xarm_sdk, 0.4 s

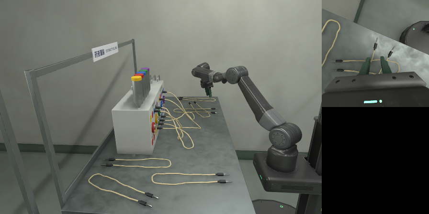R 412 -604 134, -22 -11 -97, -46 89 1, 30. Base. Camera 547 1106 686, 14 -92 -36, -99 -13 -5
arm.set_servo_cartesian([411.8, -604.2, 134.2, 179.7, -14.4, -152.5])
arm.set_gripper_position(229)
base.move(0.0, 0.0, 0.0)

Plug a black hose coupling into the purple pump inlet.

arm.set_servo_cartesian([376.4, -623.6, 85.3, 180.1, -12.2, -172.3])
base.move(0.1, 0.0, 0.0)
